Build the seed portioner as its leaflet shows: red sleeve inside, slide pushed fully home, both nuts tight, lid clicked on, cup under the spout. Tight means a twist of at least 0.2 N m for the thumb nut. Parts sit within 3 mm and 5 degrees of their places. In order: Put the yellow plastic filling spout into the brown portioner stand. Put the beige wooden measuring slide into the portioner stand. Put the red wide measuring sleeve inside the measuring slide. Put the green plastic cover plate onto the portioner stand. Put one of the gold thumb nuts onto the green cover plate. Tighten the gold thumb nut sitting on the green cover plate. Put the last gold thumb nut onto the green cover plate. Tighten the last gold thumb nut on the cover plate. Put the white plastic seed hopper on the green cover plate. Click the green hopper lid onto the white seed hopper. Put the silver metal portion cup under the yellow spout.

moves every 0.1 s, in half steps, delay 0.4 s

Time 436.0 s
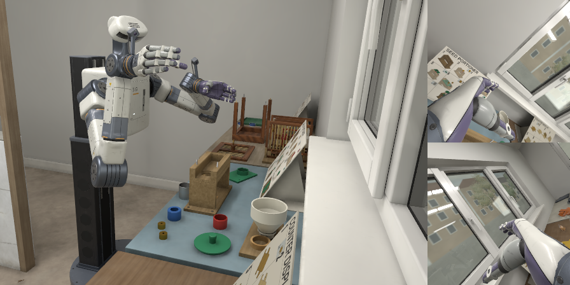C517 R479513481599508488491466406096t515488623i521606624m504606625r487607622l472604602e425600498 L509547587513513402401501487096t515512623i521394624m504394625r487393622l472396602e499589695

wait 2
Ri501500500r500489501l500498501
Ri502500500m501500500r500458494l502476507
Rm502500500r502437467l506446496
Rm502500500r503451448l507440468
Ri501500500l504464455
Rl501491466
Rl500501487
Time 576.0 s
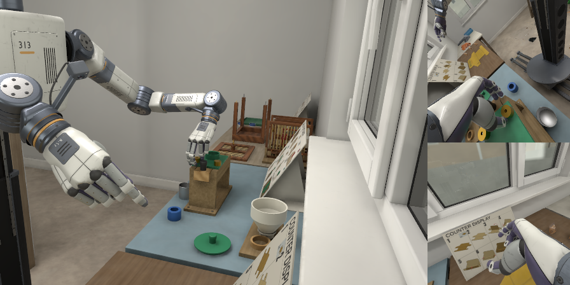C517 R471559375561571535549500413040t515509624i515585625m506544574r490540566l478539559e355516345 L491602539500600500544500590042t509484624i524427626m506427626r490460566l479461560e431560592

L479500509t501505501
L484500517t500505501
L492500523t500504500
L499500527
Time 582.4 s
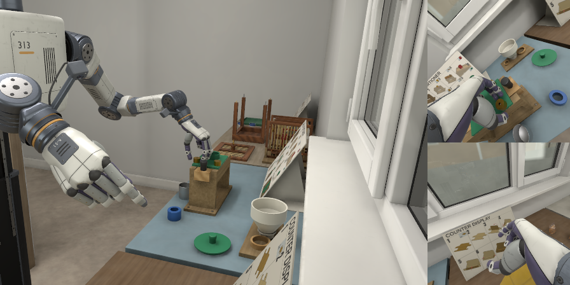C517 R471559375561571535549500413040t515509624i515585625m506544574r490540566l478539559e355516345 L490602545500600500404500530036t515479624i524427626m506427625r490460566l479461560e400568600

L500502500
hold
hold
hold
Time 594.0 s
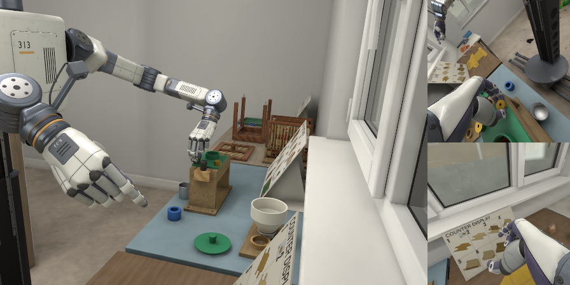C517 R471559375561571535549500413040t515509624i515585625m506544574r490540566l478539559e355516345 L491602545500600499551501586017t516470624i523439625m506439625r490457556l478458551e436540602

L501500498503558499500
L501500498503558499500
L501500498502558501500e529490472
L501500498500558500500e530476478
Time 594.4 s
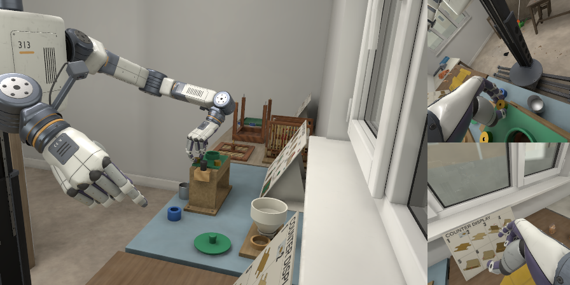C517 R471559375561571535549500413040t515509624i515585625m506544574r490540566l478539559e355516345 L491602545500600499581501559016t516470624i523439625m506439625r490457556l478458551e443542594

L501500498501560498500e527468483
L499500497501560498500t500470487e527466483
L499500497501560498500e526464485
L501500498501558498500e523462487
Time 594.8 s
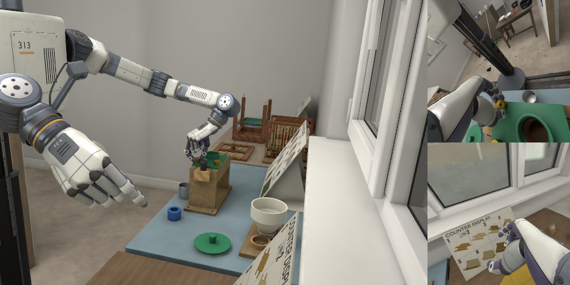C517 R471559375561571535549500413040t515509624i515585625m506544574r490540566l478539559e355516345 L491602546499600500597501522017t516470624i523439625m506439625r490457556l478458551e449542589

L501498498501540498500
hold
L499500497500504500500
Lt499470488
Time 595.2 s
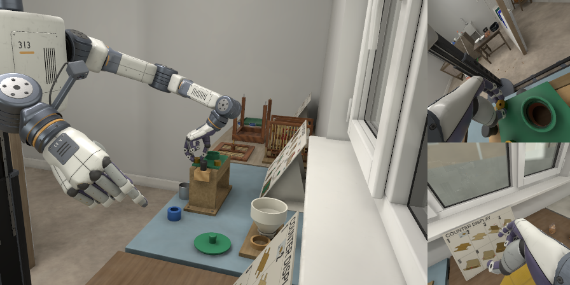C517 R471559375561571535549500413040t515509624i515585625m506544574r490540566l478539559e355516345 L491602546499600500598501481016t516470624i523439625m506439625r490457556l478458551e454535585

hold
Lt499474490i498513495m500513494
L499500497501496498500t500489497i499506499m500506498
L499500497501492498500t501501500i500499500m500499500
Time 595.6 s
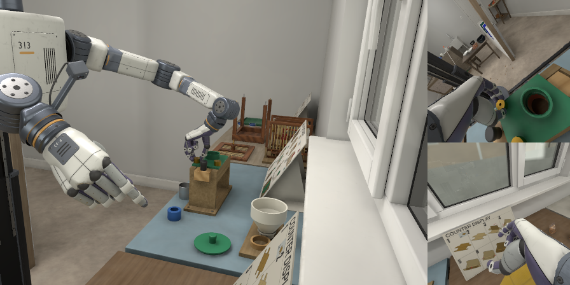C517 R471559375561571535549500413040t515509624i515585625m506544574r490540566l478539559e355516345 L491602546499600500593501464016t515470624i523438625m506438625r490457556l478458551e456532584

L499500497501474498500t500503500i500497500m499498500
L501500498501454498500t500504500i500496500m500496500
L500500500501428498500t500505500i499494500m500493500r500502504l501502502e483500523
L501502503500406500500t500503500m500495499l500501502
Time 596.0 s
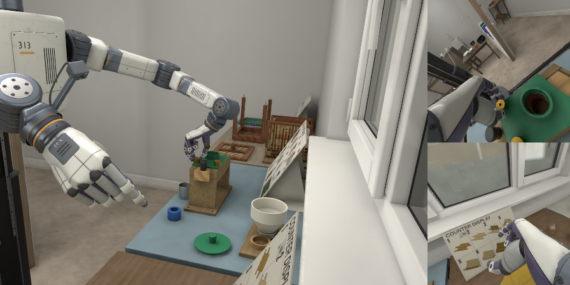C517 R471559375561571535549500413040t515509624i515585625m506544574r490540566l478539559e355516345 L491602546499600500594501465017t515471624i524438625m507438626r490457556l478458551e456532584

L501500503498394499500t500501500r500502507l500501504
L499502502500392500500i501500500l500501503e455496555
L499500502501390498500r500500504l501502504
L499500502500392500500r500500502l501501503
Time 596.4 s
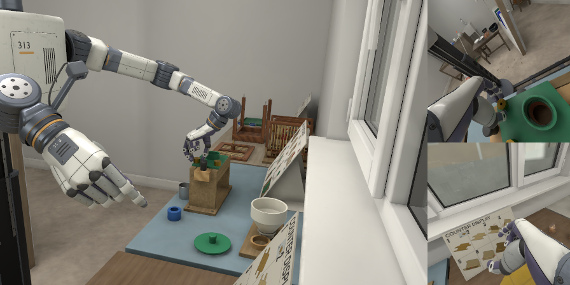C517 R471559375561571535549500413040t515509624i515585625m506544574r490540566l478539559e355516345 L491602545500600501600500493027t515475624i524433626m506433626r490458557l478458551e455533586

L499500502498390499500r500500502l501501503
L499500502498390499500r500500502e432468563
L499500502499392497500l500500502
L500500500501390498500
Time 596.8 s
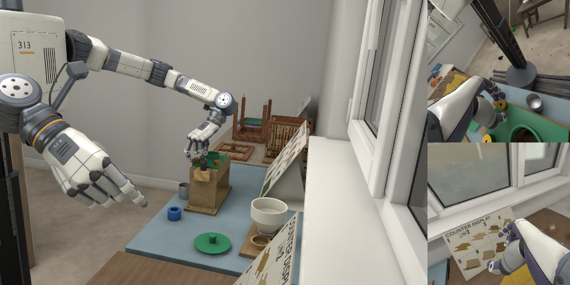C517 R471559375561571535549500413040t515509624i515585625m506544574r490540566l478539559e355516345 L491602545500600501579500562031t515476624i524431626m506431625r490460563l478460556e447532596

L498500499499402497500
L498500499499416497500
L498500499499424497500
L501500498500432500500m500500501
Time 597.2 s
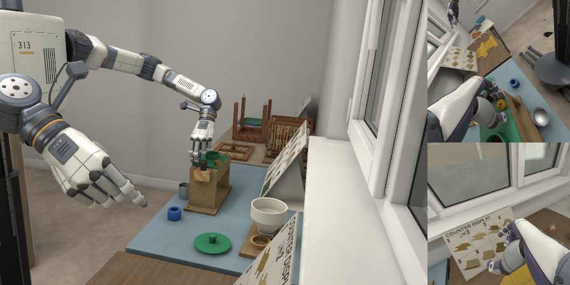C517 R471559375561571535549500413040t515509624i515585625m506544574r490540566l478539559e355516345 L491602545499600501515500599030t515476624i524431626m506431625r490460566l479461559e433527608

L500500500500438500500
L498500499500440500500
L498498499498446499500
L501498498498466499500
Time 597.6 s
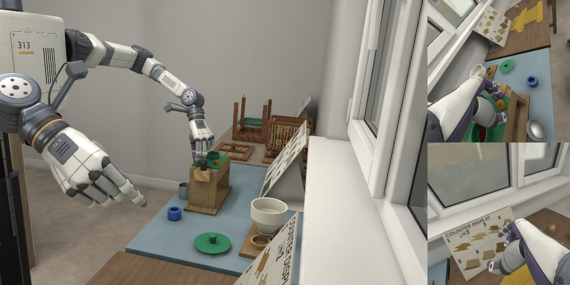C517 R471559375561571535549500413040t515509624i515585625m506544574r490540566l478539559e355516345 L491602545500600501455499589030t515476624i524431626m506431625r490459566l479461560e424521614

hold
hold
hold
hold
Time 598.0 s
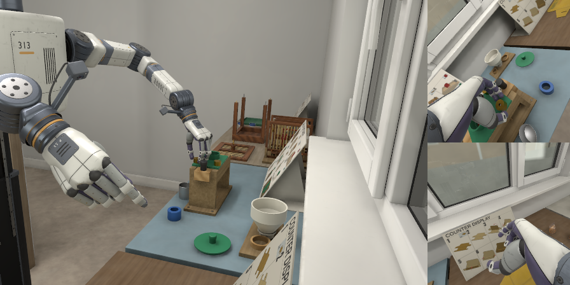C517 R471559375561571535549500413040t515509624i515585625m506544574r490540566l478539559e355516345 L490602545499600500423499564030t515476624i524431626m506431626r490459566l479461560e422519616

Lt500496500i500506500m500506500
hold
Lt500496500i499506499m500506499
L500500500500498500500t500496500i499506499m500506499
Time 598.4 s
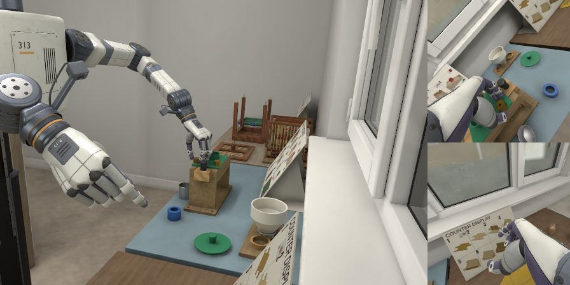C517 R471559375561571535549500413040t515509624i515585625m506544574r490540566l478539559e355516345 L491602545500600500419500559030t515476624i524431626m506431626r490459566l479461560e421519616

Lt500501500i500505500m500501500
Lt500494499i500502500m500503499
Lt501481494i499507497m500509496r500500497l500499498
Lt502476492i498509496m500511495l501500497
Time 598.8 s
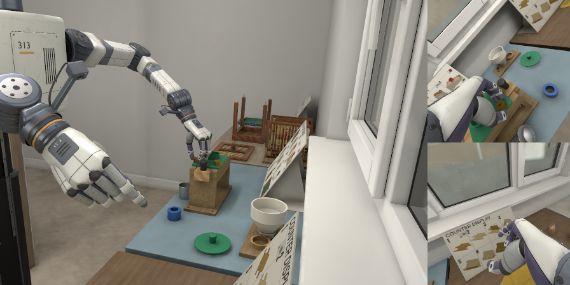C517 R471559375561571535549500413040t515509624i515585625m506544574r490540566l478539559e355516345 L491602545500600500419500559021t515473624i524437625m506436626r490459566l479461560e421519616

Lr500500497l501499497
Lt502478493i498510497m499513495r500500497l501499497
L502500501500502500500r500500497
Lr500500497l500500498
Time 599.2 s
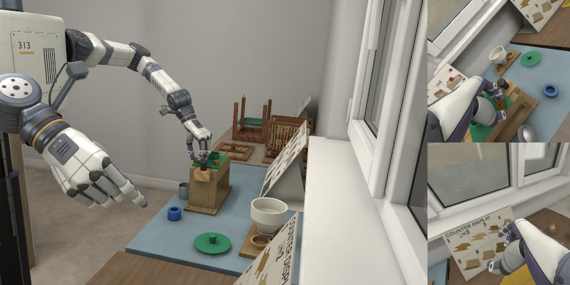C517 R471559375561571535549500413040t515509624i515585625m506544574r490540566l478539559e355516345 L491602545500600500419500559018t516471624i524439625m506437625r490459564l478461558e421519616

L501500503500502500500
Lt502476491i498510496m500513494r500499497l500500498
L499500502500506500500t501478493m500512495l500499498
L499500502502526501500t502475491i498511496m499514494r500499498l500499498
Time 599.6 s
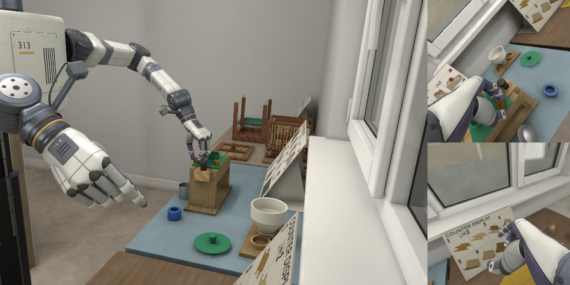C517 R471559375561571535549500413040t515509624i515585625m506544574r490540566l478539559e355516345 L491602545500600500419500559017t516471624i524440625m506438626r490459561l479460555e421519616

L499502502502546501500t502472489i498513495m499515493r500499498l500499498
L502502501500556500500t502469488i497515495m499517492
L502500501498560499500t501470488r499499499
L502500501500560500500
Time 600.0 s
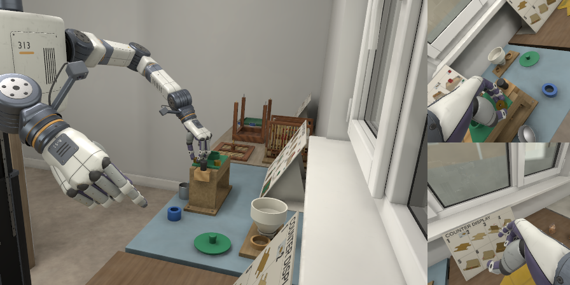C517 R471559375561571535549500413040t515509624i515585625m506544574r490540566l478539559e355516345 L491602545500600500422500562017t516471624i524440625m507438626r490459558l479459552e421519616

L502500501500560500500t499470488i497515494m500516492
L502500501499560502500e529512484
L501500498497560501500t497470488
L503500499500560500500
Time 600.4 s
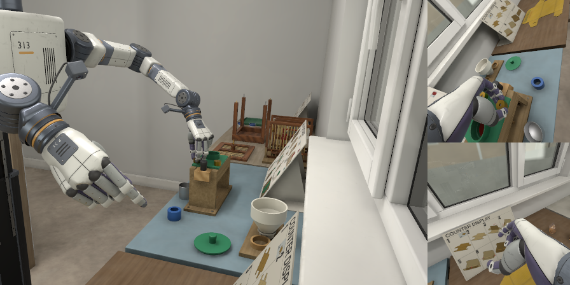C517 R471559375561571535549500413040t515509624i515585625m506544574r490540566l478539559e355516345 L490602545500600500451500587016t519470624i524439625m505438625r490458556l478458551e423520615

L502500501500560500500
L503500499500560500500
L501500498500560500500
L501500498500560500500t495470488i498516494m499515493
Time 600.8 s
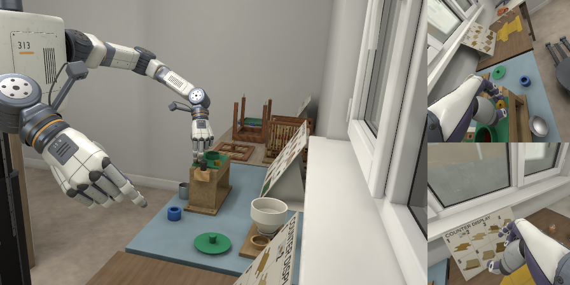C517 R471559375561571535549500413040t515509624i515585625m506544574r490540566l478539559e355516345 L490602545500600500489500599016t519470624i523439625m506439625r490458556l478458551e428523612

L501500498500558500500
L500500500500544500500t492470487
L501500498500530500500
L501500498500524500500t490471487
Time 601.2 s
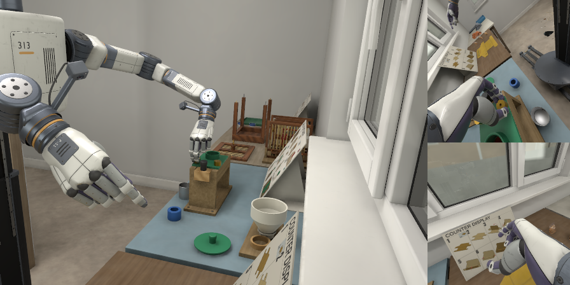C517 R471559375561571535549500413040t515509624i515585625m506544574r490540566l478539559e355516345 L491602545500600500529500596016t521470624i523439625m506439625r490458556l478458551e435527607

L500500500500494500500
Lt489471487
hold
L500500500500502500500
